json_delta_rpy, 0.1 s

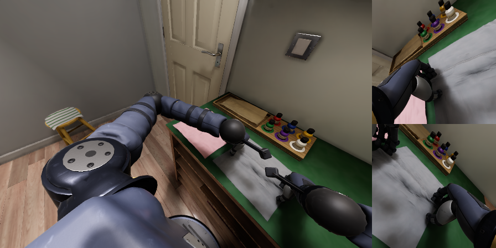R 433 -105 16, 0 0 -100, 100 -2 0, 40, tips 15 20 124, 21 72 126, 4 78 126, -13 71 122, -27 78 110. L 483 93 16, 0 0 -100, -100 7 0, 43, tips 15 -19 125, 21 -75 126, 4 -78 126, -13 -71 122, -28 -76 109. Base. Camera 110 54 488, 52 47 -72, 67 -74 0

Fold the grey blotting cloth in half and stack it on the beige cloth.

{"right": {"position": {"x": -1.3, "y": 0.0, "z": 0.0}, "grip": 0.34, "thumb": {"thumb_x": 0.0, "thumb_y": 1.1, "thumb_z": 0.0}, "index": {"index_x": 0.0, "index_y": -1.3, "index_z": 0.0}, "middle": {"middle_x": 0.0, "middle_y": -1.3, "middle_z": 0.0}, "ring": {"ring_x": 0.0, "ring_y": -1.5, "ring_z": 0.0}, "little": {"little_x": 0.0, "little_y": -1.1, "little_z": 0.0}}, "left": {"position": {"x": -2.0, "y": 0.8, "z": 0.1}, "grip": 0.35, "thumb": {"thumb_x": 0.0, "thumb_y": -1.2, "thumb_z": 0.0}, "index": {"index_x": 0.0, "index_y": 2.5, "index_z": 0.0}, "middle": {"middle_x": 0.0, "middle_y": 1.4, "middle_z": 0.1}, "ring": {"ring_x": 0.0, "ring_y": 1.8, "ring_z": 0.8}}}
